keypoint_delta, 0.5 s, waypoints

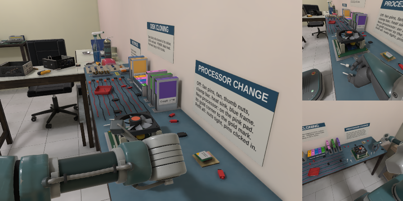R -51 397 457, -49 85 19, 37 0 93, 6, tips 16 32 123, 16 62 124, 6 43 72, -10 40 64, -21 40 58. Base. Camera 429, 0 38 92, 100 1 0

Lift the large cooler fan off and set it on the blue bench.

R481390560528517489542519498t499495501i499505501m500500503r500500502l500500501 B500500500
